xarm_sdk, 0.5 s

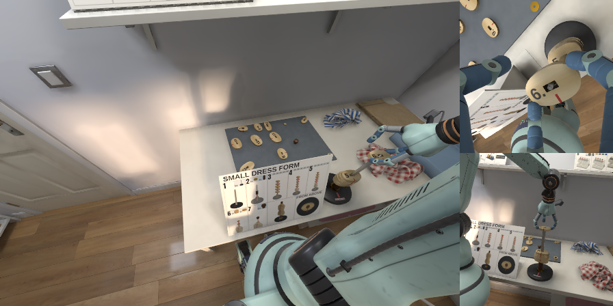R 221 -357 309, 36 8 -93, -90 -23 -36, 67, tips 0 -38 146, 39 20 146, -38 19 147. Base. Camera 42 194 725, 55 -13 -82, -22 -97 0
arm.set_servo_cartesian([220.7, -356.8, 308.5, -158.7, -0.7, -76.1])
arm.set_gripper_position(401)
arm.move_thumb(0.0, -38.3, 145.8)
arm.move_index(38.9, 20.3, 146.4)
arm.move_middle(-37.8, 19.2, 146.6)
base.move(0.0, 0.0, 0.0)

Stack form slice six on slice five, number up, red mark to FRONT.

arm.set_servo_cartesian([223.6, -356.1, 281.1, -175.1, -0.6, -75.8])
arm.set_gripper_position(311)
arm.move_thumb(0.0, -38.2, 145.9)
arm.move_index(31.6, 18.8, 145.7)
arm.move_middle(-30.8, 18.0, 145.8)
base.move(0.0, -0.2, 0.0)
